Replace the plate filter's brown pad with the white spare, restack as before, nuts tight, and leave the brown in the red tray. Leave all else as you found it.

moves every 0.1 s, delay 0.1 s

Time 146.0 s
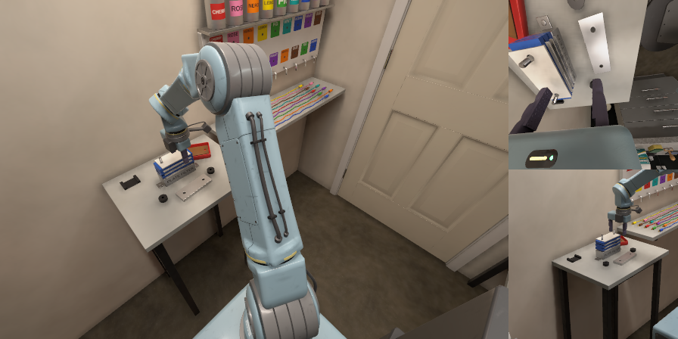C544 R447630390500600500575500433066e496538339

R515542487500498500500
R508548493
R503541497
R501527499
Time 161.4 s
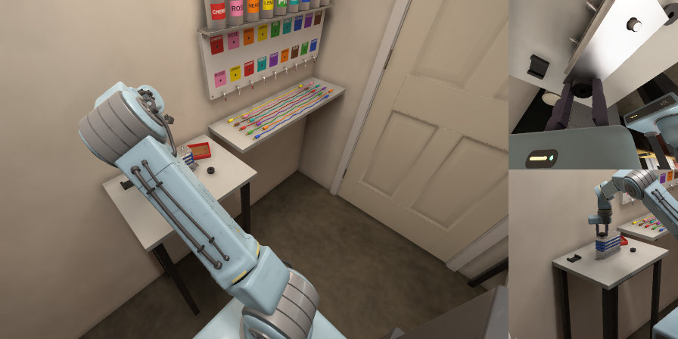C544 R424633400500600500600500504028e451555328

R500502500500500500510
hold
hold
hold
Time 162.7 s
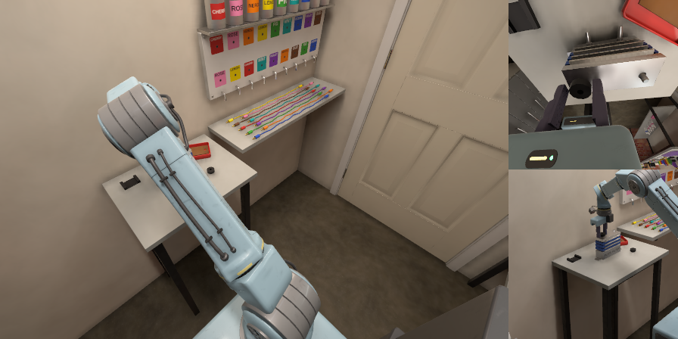C544 R422633403500600500548500587039e458554335

R492500502500445500500
R492500500500445500500
R492500498500444500500
R492500496500444500500
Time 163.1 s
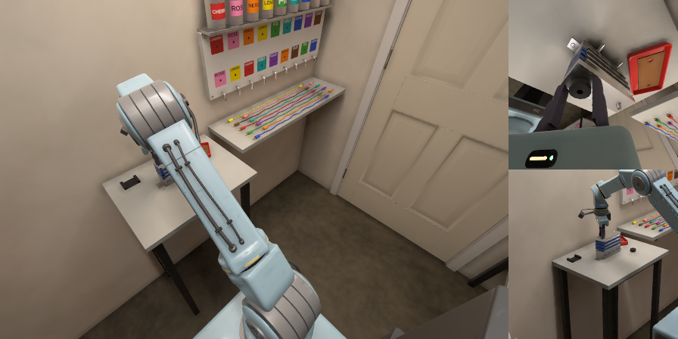C544 R419633404500600500467500594039e462555340

R493500494500445500500
R494500493500446500500
R496500493500446500500
R498500492500445500500
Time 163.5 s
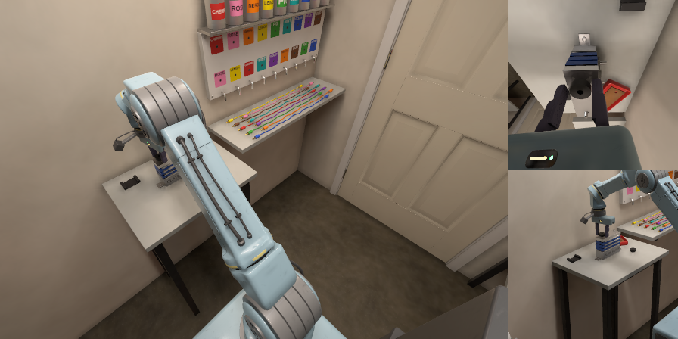C544 R416633401500600500408500538039e466554342

R500500491500444500500
R501500491500444500500
R503500492500445500500
R505500493500444500500
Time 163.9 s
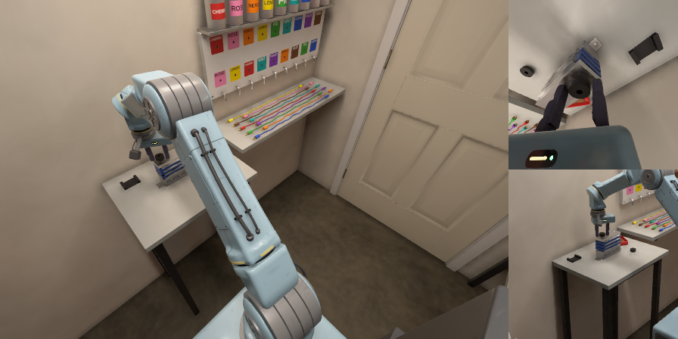C544 R416633398500600500410500456039e471552344

R506500494500444500500
R507500495500446500500
R508500497500445501500
R509500499500446501500
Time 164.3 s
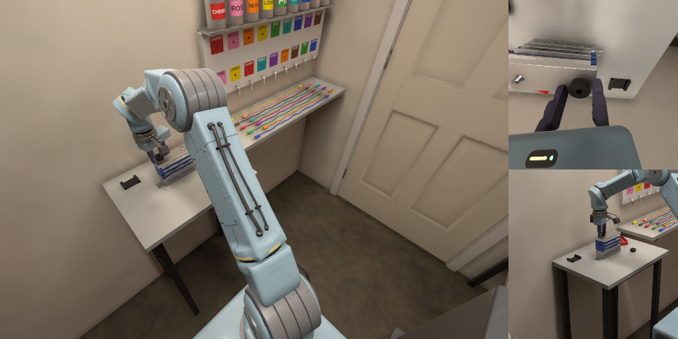C544 R419633395500600500474500403039e478550347

R509500501500448500500
R508500502501447500500
R507500504500448500500e516504512
R506500505500449500500
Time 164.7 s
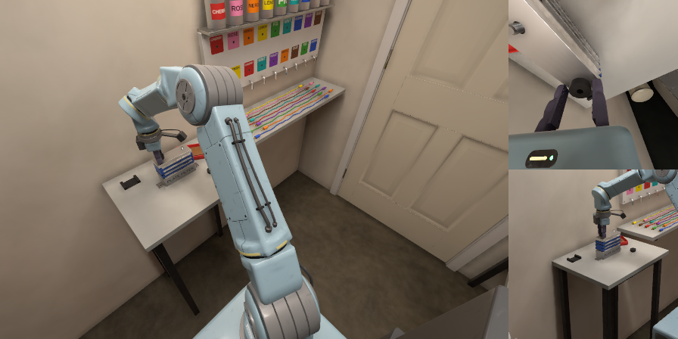C544 R423633396500600500552500415039e484551351

R505501506500450500500
R504500506500449500500
R503500508500450501500
R501500508500450500500e510511514
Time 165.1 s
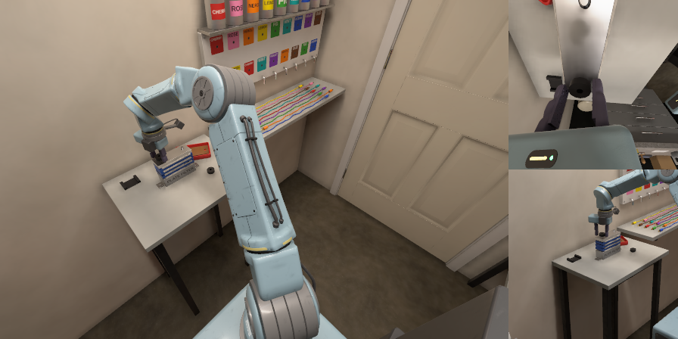C544 R425633399500600500597500476039e489554356

R499500507500451500500e515519521
R498500506500457500500e513519519
R497500505500466500500e505512511
R495500501500479500500
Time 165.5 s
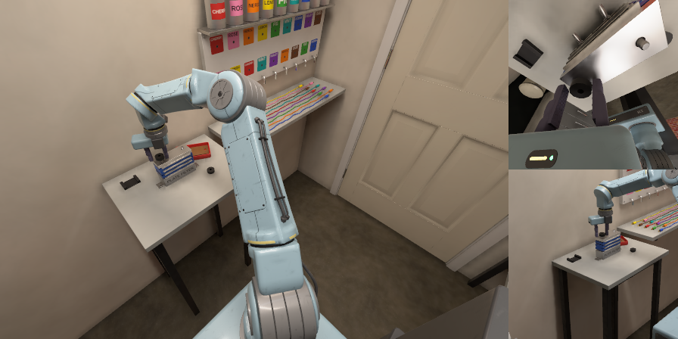C544 R424633402500600500591500542039e493560363

hold
hold
hold
R500500500500500500461
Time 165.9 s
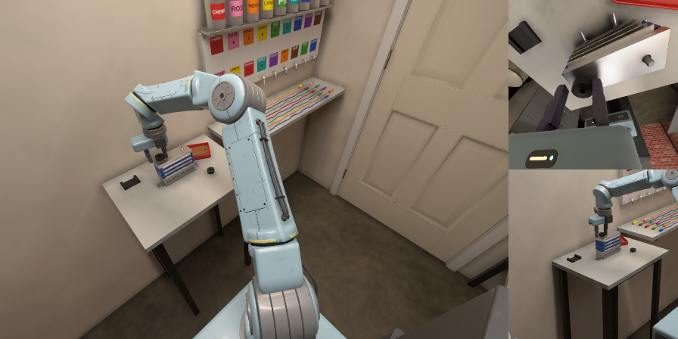C544 R423633402500600500585500553039e493561363

hold
hold
hold
hold
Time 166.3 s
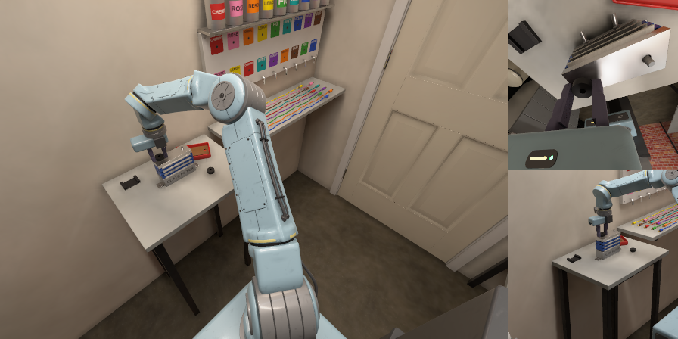C544 R423633402500600500585500553028e493561363

hold
R500500499500508500500
R501500497500527500500
R502500495500542500500e494487488
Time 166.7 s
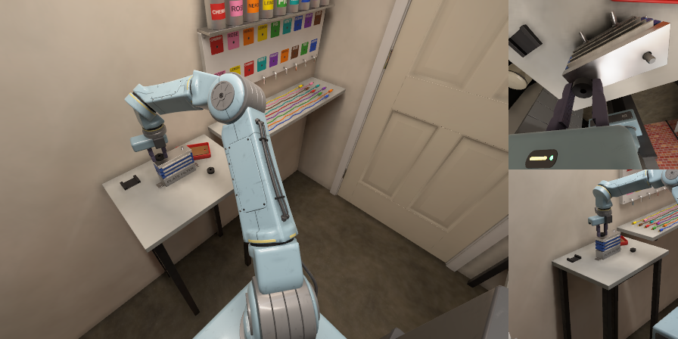C544 R424633401500600500593500536027e493560362

R502500494500547500500e492486486
R501500494500548500500
R499500494500549500500
R498500494500551500500
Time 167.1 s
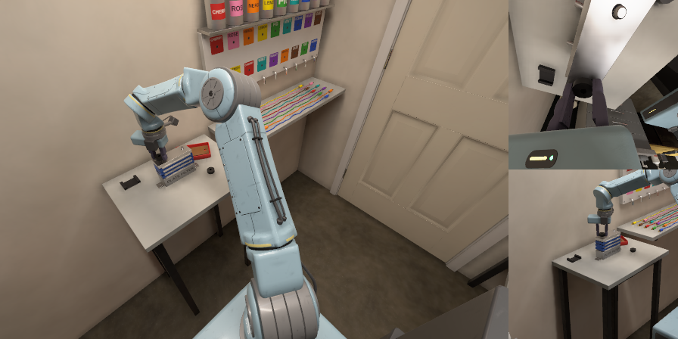C544 R424633399500600500594500465027e489555357

R497500494499550500500
R496500495499550500500
R495500495500551500500
R494500497500552500500
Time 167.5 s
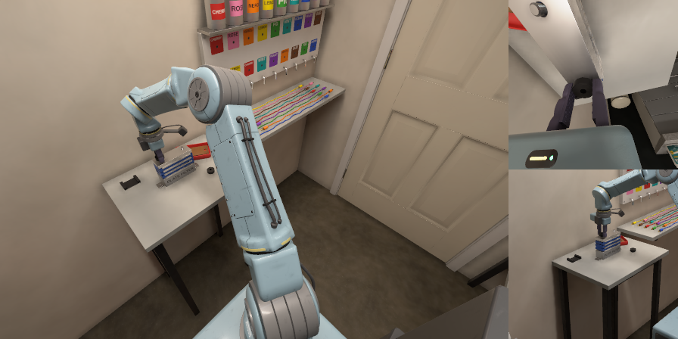C544 R422633397500600500542500409027e484552352

R494500498499552500500
R493500499500553500500e489499494
R493500500500553500500e489500494
R494500502499555500500
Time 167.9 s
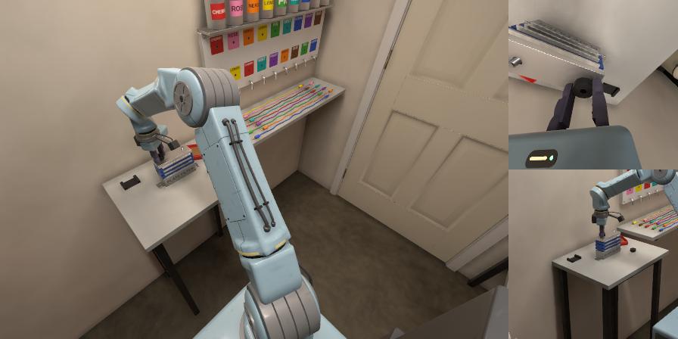C544 R419633397500600500463500407027e479552349

R494500503499555500500
R495500504500555500500
R496500505500555500500
R497500506500556500500
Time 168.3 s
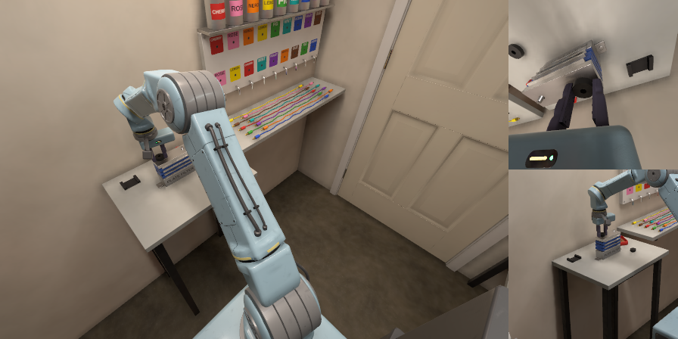C544 R417633399500600500406500466027e472552346

R498500506500555500500
R500500506500556501500
R501500506500556500500
R503500506500556500500e492502496
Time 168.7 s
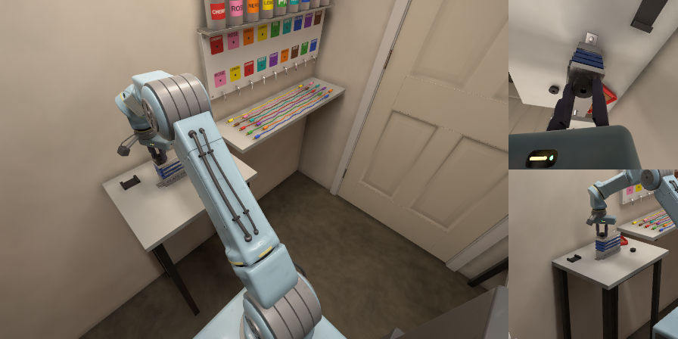C544 R417633401500600500412500548027e467553343

R504500505500556501500
R505500504500556501500
R505500503500556500500
R506500501500556500500
